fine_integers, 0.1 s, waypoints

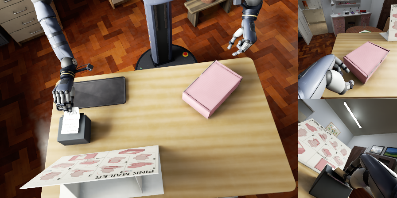R 510 -580 103, 80 -18 -58, 56 -12 82, 0, tips 15 42 123, 17 52 125, 4 51 124, -12 47 120, -28 50 109. L 472 177 115, 5 -55 -83, -100 -8 0, 13, tips 15 -27 124, 15 -67 126, 6 -43 74, -10 -40 66, -21 -39 60. Camera 1003 -280 943, -45 4 -89, 28 95 -10
50994,-57952,10274,17792,14346,7352,0,1495,4206,12292,1677,5187,12484,392,5128,12446,-1195,4663,12046,-2757,4990,10932,47198,17731,11473,19731,-18148,5997,1285,1497,-2728,12406,1472,-6711,12572,615,-4316,7437,-962,-3998,6639,-2113,-3886,5950

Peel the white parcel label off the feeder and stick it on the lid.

52597,-58262,15030,17930,14373,7291,0,1689,6373,11301,1951,3612,11743,439,4597,12179,-1190,4525,11974,-2755,5033,10925,47113,17783,11471,19702,-18131,6030,1202,1481,-2736,12408,1409,-6700,12558,601,-4307,7443,-964,-4001,6655,-2090,-3887,5951
